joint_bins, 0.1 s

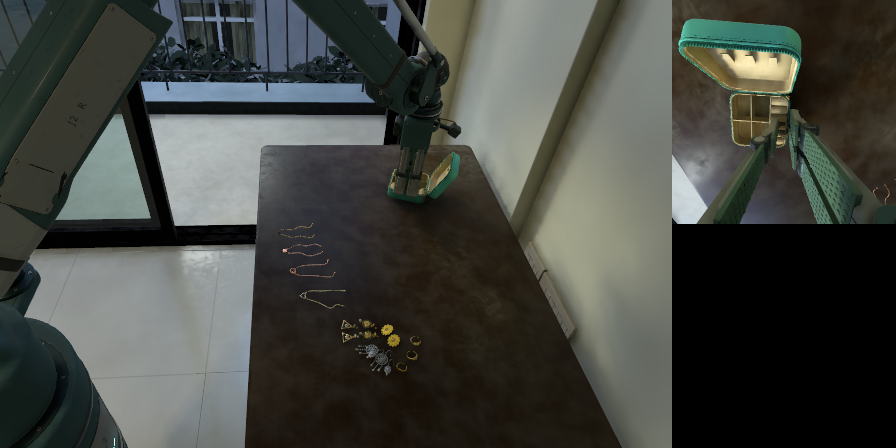R joints -40 48 133 0 91 -123, 749 598 50, -1 -1 -100, -29 -96 1, 19. Torso joints 131. Camera 451 -362 806, 9 73 -68, 100 -8 5

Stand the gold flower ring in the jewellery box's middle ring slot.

128 128 128 128 128 128 53 128
